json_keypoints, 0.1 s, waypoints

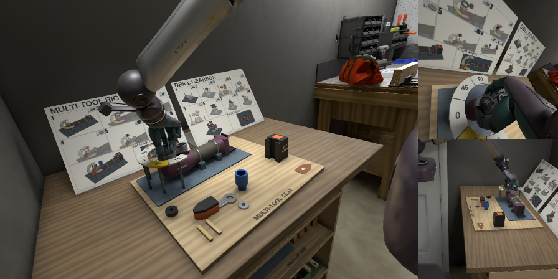R 652 168 111, -1 -2 -100, 82 -57 0, 48, tips 16 13 124, 24 75 125, 7 76 125, -10 42 56, -22 41 51. Base. Camera 106 313 373, 81 -44 -40, -52 -85 -12
{"arm": {"points": [653.5, 169.9, 231.0, 624.6, 187.2, 110.9, 680.2, 148.1, 111.2], "thumb": [15.9, 12.5, 124.3], "index": [24.4, 75.3, 125.4], "middle": [6.7, 75.7, 125.2], "ring": [-10.5, 42.5, 56.1], "little": [-21.8, 41.4, 51.0]}, "base": [0.0, 0.0, 0.000]}

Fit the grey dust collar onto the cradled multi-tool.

{"arm": {"points": [653.4, 170.3, 226.6, 630.4, 183.4, 106.5, 674.4, 152.6, 106.8], "thumb": [17.3, 36.6, 120.2], "index": [22.9, 63.2, 123.3], "middle": [6.3, 63.4, 122.0], "ring": [-10.7, 42.7, 55.8], "little": [-21.4, 41.4, 50.9]}, "base": [0.2, 0.4, 0.000]}
